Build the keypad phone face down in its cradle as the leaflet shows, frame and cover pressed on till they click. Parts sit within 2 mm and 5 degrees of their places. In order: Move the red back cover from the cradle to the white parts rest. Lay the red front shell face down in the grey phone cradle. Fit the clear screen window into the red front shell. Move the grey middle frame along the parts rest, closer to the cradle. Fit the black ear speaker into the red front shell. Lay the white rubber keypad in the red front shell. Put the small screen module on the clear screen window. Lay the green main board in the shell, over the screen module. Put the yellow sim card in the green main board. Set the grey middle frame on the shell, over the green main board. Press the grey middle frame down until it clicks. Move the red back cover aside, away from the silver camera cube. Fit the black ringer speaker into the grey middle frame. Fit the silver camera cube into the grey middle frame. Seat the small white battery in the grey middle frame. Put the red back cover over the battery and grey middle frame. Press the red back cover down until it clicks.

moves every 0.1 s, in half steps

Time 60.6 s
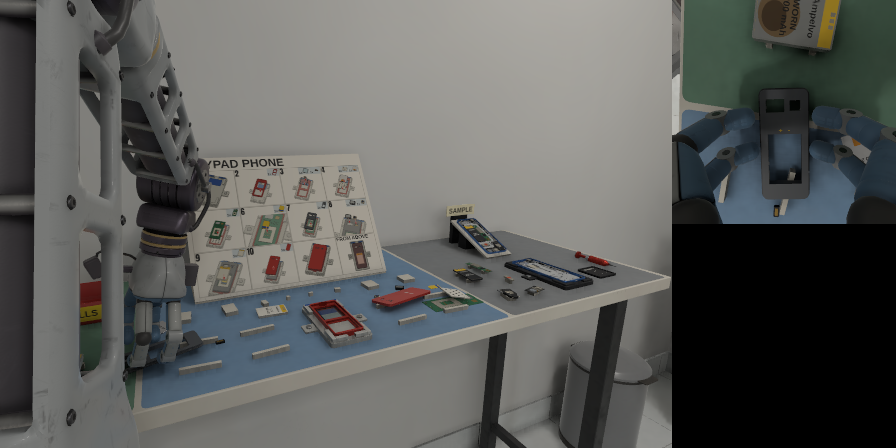C513 R430574379479597486444500583048t518468632i518532632m482532632r482468631e459469306

Rt500504499
Ri500496499m500496499r500504499
Rt500503499i500498499m500498499r500502499
Rt500505498i500495498m500495498r500505498
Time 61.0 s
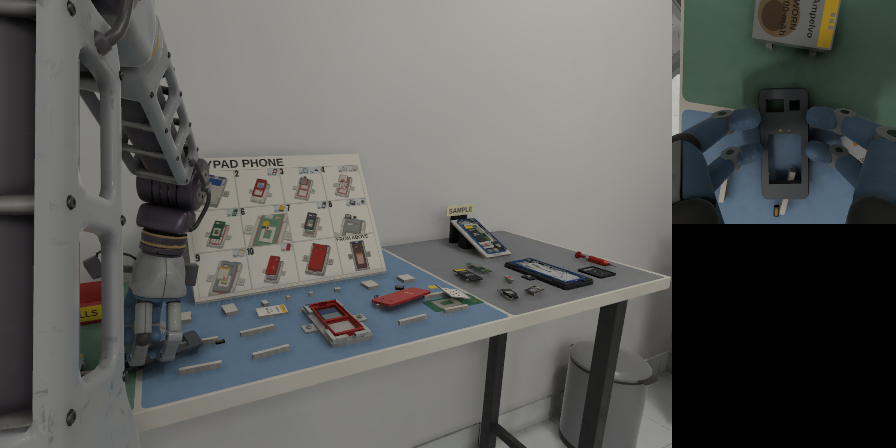C513 R430574379479597486444500583039t518472631i518527630m482529631r482472631e459469306

Rt500506498i500493497m500492497r500508497
Rt500505499i500493498m500491497r500509497
hold
Rt500496502i500505503m500498500r500502500
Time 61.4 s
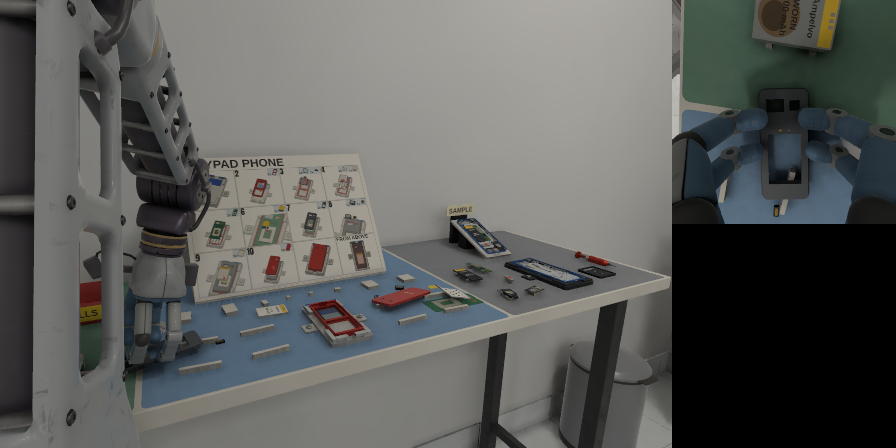C513 R430574379479597486444500583025t518479629i518520628m482528631r482472631e459469306

Rm500497500
R500494500r500503500
R500484500i500502500
R500476500t500499500m500496499r500504499
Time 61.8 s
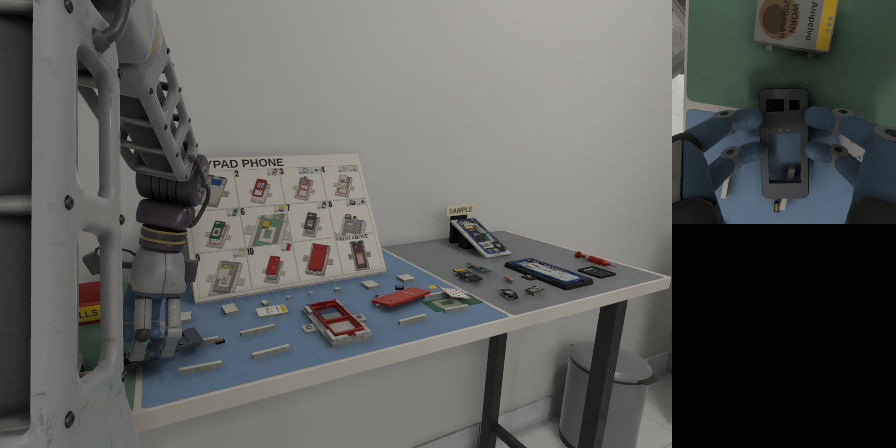C513 R430572379479597486444500583036t518474631i518526631m482528631r482472631e460469306

R502474501
R510470504503504499500r500504499
R525462509505514496500r500505499
R539462517511536493500m500495498r500505498
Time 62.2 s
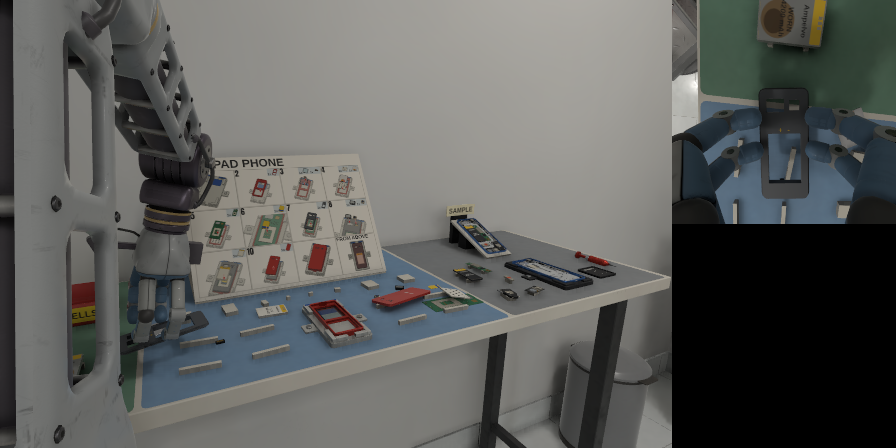C513 R434565381480597490450499587037t518473631i518526630m482528631r482472632e461468302

R548472525519562493500
R553482528520582494500m500494498r500506498
R555490532518590497500
R559494534515592502500
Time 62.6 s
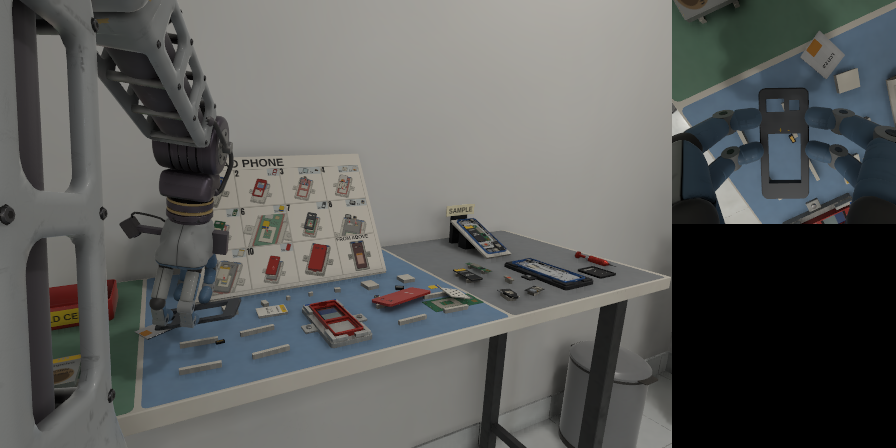C513 R445562388484598514506487599037t518473631i518526630m482528631r482472631e464466293

R562498534508594510500m500493497r500507497
R564500533503594514500
R567506532500592519500
R569510529500588523500m500492497r500508497
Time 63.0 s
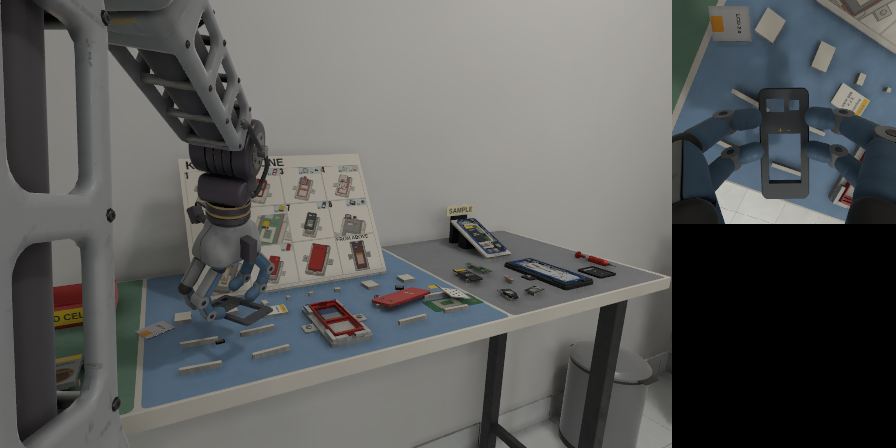C513 R459562395486596525568490573037t518473631i518526630m482528631r482472631e465466292

R570518527500582526500
R562526522502562520500
R545536514502536513500m500491496r500509496
R526536507500516504500
